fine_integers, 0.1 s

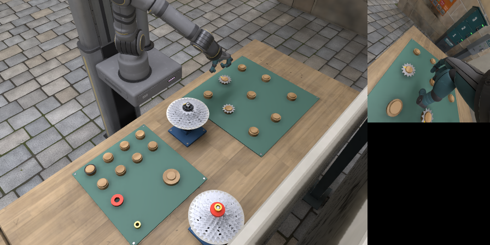R 364 220 124, -1 2 -100, 27 96 2, 33, tips 13 8 92, 13 70 92, 5 37 63. Base. Camera 915 -550 892, -45 46 -77, 70 71 1
36440,22008,12435,-4228,-30974,-303,3250,1296,836,9167,1262,7010,9193,482,3683,6298,0,0,0

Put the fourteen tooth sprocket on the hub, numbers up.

35148,27124,8914,-1446,-31330,-296,3269,1291,828,9171,1263,7026,9196,476,3622,6349,16,18,-1
